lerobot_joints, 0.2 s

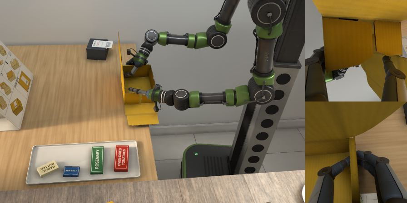R joints -2 5 87 47 -69 58, 618 -119 29, 62 8 -78, 18 -98 4, 4, tips 0 -14 142, 12 7 145, -12 7 145. L joints -2 -17 97 96 -17 149, 506 65 73, 49 -80 -35, 87 45 20, 126, tips 0 75 145, 12 -74 146, -12 -74 147. Torso joints 721. Base. Camera 462 1388 1096, 0 -77 -64, -100 -4 5
{"right_j1.pos": -2.0, "right_j2.pos": 4.9, "right_j3.pos": 87.0, "right_j4.pos": 47.0, "right_j5.pos": -68.9, "right_j6.pos": 58.3, "right_grip.pos": 3, "right_thumb_x.pos": 0.0, "right_thumb_y.pos": -13.7, "right_thumb_z.pos": 142.3, "right_index_x.pos": 11.5, "right_index_y.pos": 7.3, "right_index_z.pos": 145.1, "right_middle_x.pos": -11.5, "right_middle_y.pos": 6.9, "right_middle_z.pos": 144.8, "left_j1.pos": -2.2, "left_j2.pos": -17.4, "left_j3.pos": 97.4, "left_j4.pos": 95.9, "left_j5.pos": -16.8, "left_j6.pos": 148.8, "left_grip.pos": 100, "left_thumb_x.pos": 0.0, "left_thumb_y.pos": 75.2, "left_thumb_z.pos": 145.5, "left_index_x.pos": 11.5, "left_index_y.pos": -73.6, "left_index_z.pos": 146.3, "left_middle_x.pos": -11.5, "left_middle_y.pos": -73.9, "left_middle_z.pos": 146.6, "t1.pos": 720.8, "forward.pos": 0.0, "left.pos": 0.0, "turn_left.pos": 0.0}

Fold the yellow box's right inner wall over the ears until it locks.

{"right_j1.pos": -1.7, "right_j2.pos": 3.9, "right_j3.pos": 85.1, "right_j4.pos": 49.6, "right_j5.pos": -65.1, "right_j6.pos": 52.5, "right_grip.pos": 0, "right_thumb_x.pos": 0.0, "right_thumb_y.pos": -8.7, "right_thumb_z.pos": 142.3, "right_index_x.pos": 11.5, "right_index_y.pos": -3.7, "right_index_z.pos": 140.1, "right_middle_x.pos": -11.5, "right_middle_y.pos": -3.0, "right_middle_z.pos": 140.8, "left_j1.pos": -2.2, "left_j2.pos": -17.3, "left_j3.pos": 97.3, "left_j4.pos": 95.6, "left_j5.pos": -16.8, "left_j6.pos": 149.1, "left_grip.pos": 100, "left_thumb_x.pos": 0.0, "left_thumb_y.pos": 74.6, "left_thumb_z.pos": 145.9, "left_index_x.pos": 11.5, "left_index_y.pos": -74.1, "left_index_z.pos": 146.3, "left_middle_x.pos": -11.5, "left_middle_y.pos": -73.8, "left_middle_z.pos": 146.6, "t1.pos": 720.4, "forward.pos": 0.0, "left.pos": 0.1, "turn_left.pos": 0.0}
